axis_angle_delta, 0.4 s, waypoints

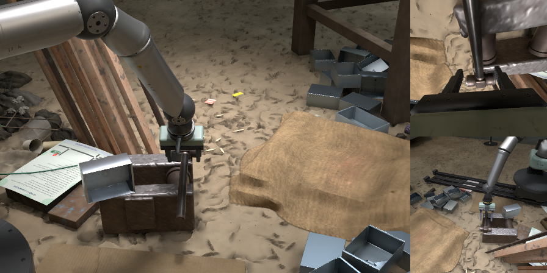R 605 -344 176, 43 10 -90, -22 98 1, 66. Base. Camera -544 -697 951, 83 21 -51, 23 -97 -2

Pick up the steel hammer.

position: 1.3 0.4 -2.7; rotation: -0.66 -0.50 -0.56 0.1; gripper: 4.6
